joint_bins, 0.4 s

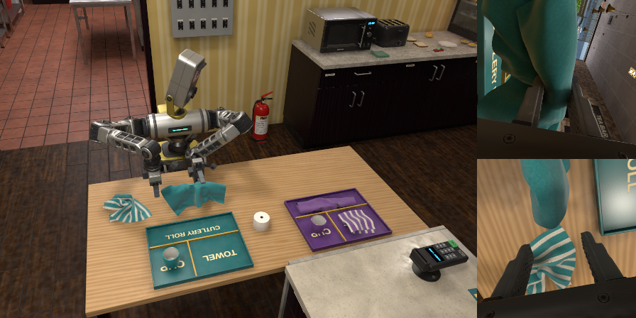R joints 122 30 -110 77 -60 97 -46, 486 -169 157, -7 1 -100, 100 0 -7, 56. L joints 117 8 -126 127 19 -102 41, 479 32 135, 100 0 -4, 4 0 100, 27. Torso joints 288. Base. Camera 1707 -229 1178, -77 26 -58, 29 95 4

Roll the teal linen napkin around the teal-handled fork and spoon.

128 128 128 128 128 128 128 131 128 128 128 128 128 128 128 55 128 128 128 128
